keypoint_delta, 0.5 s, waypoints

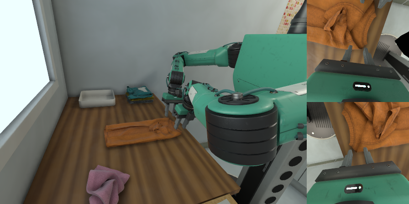R 128 398 734, -5 99 -11, -94 -8 -33, 36. L 164 392 607, -15 98 16, 93 8 36, 36. Base. Camera 1227, 3 41 91, 100 -8 0

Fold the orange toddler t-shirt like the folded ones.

R501532497499500502500500501 L503534503501500500501500502 B500500500
